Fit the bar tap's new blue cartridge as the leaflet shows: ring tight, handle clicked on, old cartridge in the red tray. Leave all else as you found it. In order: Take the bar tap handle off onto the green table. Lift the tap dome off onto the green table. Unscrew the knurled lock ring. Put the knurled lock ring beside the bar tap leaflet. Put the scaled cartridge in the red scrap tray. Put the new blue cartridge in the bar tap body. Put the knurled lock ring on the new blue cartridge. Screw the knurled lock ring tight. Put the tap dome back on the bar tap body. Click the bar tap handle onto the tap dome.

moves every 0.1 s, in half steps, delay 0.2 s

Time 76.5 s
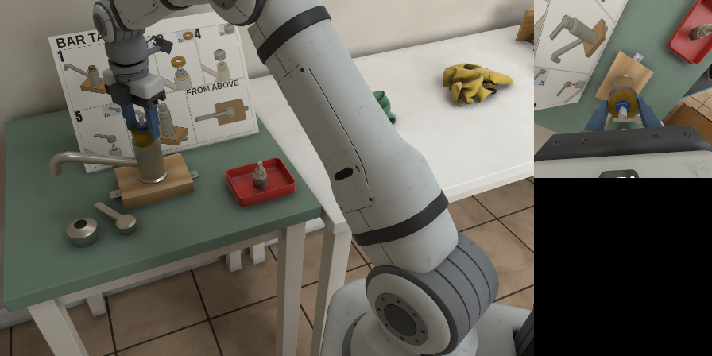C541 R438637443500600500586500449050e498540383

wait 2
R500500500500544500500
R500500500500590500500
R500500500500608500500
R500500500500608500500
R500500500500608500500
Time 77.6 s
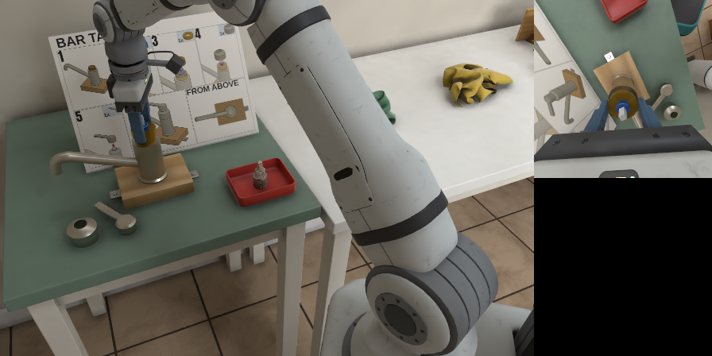C541 R438637443500600500492500400049e498540383

R501500498500608500500
R501500498500610500500
R501500498500610500500
R499500497500608500500
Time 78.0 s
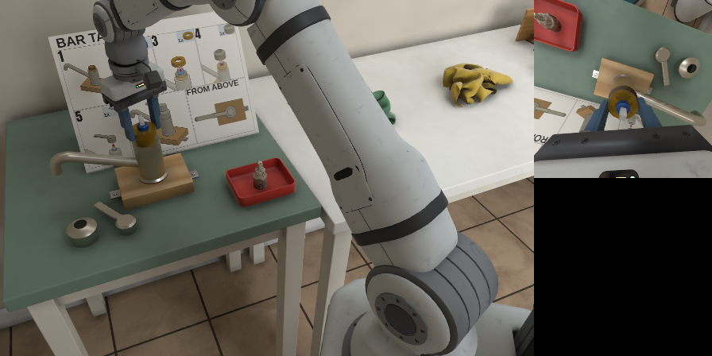C541 R438637443500600500423500436049e498540383

R499500497500608500500
R499500497500608500500
R498500499500608500500
R498500499500608500500
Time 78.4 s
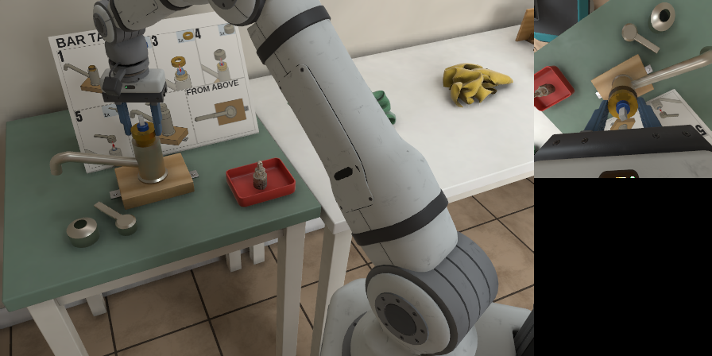C541 R438637443500600500401500510049e498540383

R498500499500608500500
R498500499500608500500
R498500499500610500500
R498500499500610500500
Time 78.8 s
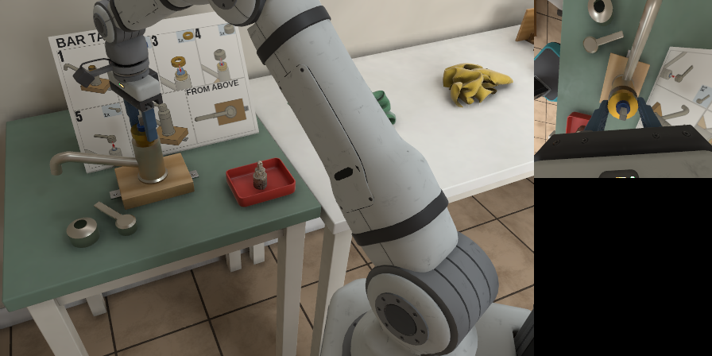C541 R438637443500600500438500578049e498540383

R498500499500608500500
R498500499500608500500
R498500499500602500510
R497500501500564500509
